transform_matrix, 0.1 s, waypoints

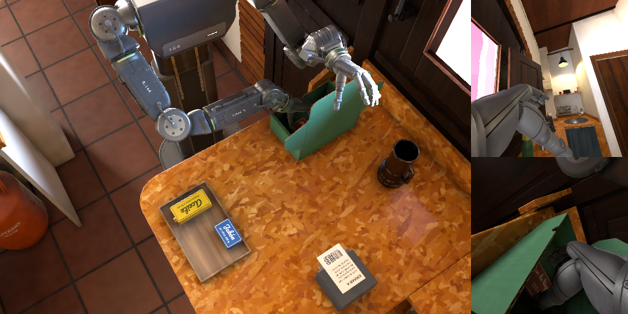R 370 243 49, 42 6 -90, -15 99 0, 59, tips 12 3 105, 17 76 106, 4 75 105, -11 75 102, -23 72 92. L 555 242 396, 81 -38 -44, -57 -37 -73, 81, tips 13 10 103, 18 -89 104, 3 -90 105, -11 -90 102, -24 -88 86. Base. Camera 1011 -230 1307, -44 16 -89, 42 91 -5
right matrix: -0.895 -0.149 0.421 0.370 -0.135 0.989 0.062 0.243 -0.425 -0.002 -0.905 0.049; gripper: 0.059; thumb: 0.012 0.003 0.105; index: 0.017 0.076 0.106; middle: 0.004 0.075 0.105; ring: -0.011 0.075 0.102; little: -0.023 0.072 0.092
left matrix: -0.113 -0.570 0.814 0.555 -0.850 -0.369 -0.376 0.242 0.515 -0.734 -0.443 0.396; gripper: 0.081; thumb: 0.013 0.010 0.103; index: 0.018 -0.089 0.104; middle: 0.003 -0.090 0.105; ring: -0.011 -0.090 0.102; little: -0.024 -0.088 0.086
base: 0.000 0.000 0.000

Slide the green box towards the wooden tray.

right matrix: -0.949 -0.149 0.278 0.375 -0.144 0.989 0.037 0.226 -0.281 -0.005 -0.960 0.102; gripper: 0.044; thumb: 0.013 0.011 0.105; index: 0.017 0.067 0.106; middle: 0.004 0.067 0.105; ring: -0.011 0.068 0.102; little: -0.023 0.069 0.092
left matrix: -0.119 -0.581 0.805 0.555 -0.851 -0.358 -0.384 0.241 0.511 -0.731 -0.452 0.396
